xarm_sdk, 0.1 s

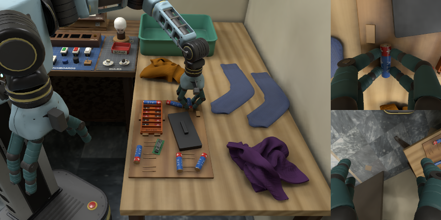R 446 -163 294, 0 0 -100, 0 100 0, 112, tips 19 -66 131, 19 66 131, -19 66 131, -19 -66 131. L 464 409 27, 0 0 -100, -83 -56 0, 12, tips 19 14 131, 19 -14 130, -19 -14 131, -19 14 131. Base. Camera 775 -356 691, -36 67 -65, 87 50 3
right.set_servo_cartesian([446.4, -163.0, 294.3, -180.0, -0.1, -180.0])
right.set_gripper_position(850)
right.move_thumb(18.6, -65.9, 131.2)
right.move_index(18.6, 65.7, 131.2)
right.move_middle(-18.6, 65.7, 131.2)
right.move_ring(-18.6, -65.7, 131.2)
left.set_servo_cartesian([464.0, 409.4, 26.9, -179.8, -0.1, -56.1])
left.set_gripper_position(88)
left.move_thumb(18.5, 13.6, 130.5)
left.move_index(18.6, -14.1, 130.5)
left.move_middle(-18.6, -13.8, 130.7)
left.move_ring(-18.6, 14.0, 130.5)
base.move(0.0, 0.0, 0.0)

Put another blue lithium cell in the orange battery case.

right.set_servo_cartesian([446.5, -163.2, 294.1, -180.0, -0.1, -180.0])
left.set_servo_cartesian([463.9, 409.1, 40.4, -179.9, -0.1, -55.6])
left.set_gripper_position(0)
left.move_thumb(18.5, 5.1, 127.1)
left.move_index(18.6, 0.4, 124.4)
left.move_middle(-18.6, 1.1, 124.3)
left.move_ring(-18.6, -0.5, 124.6)
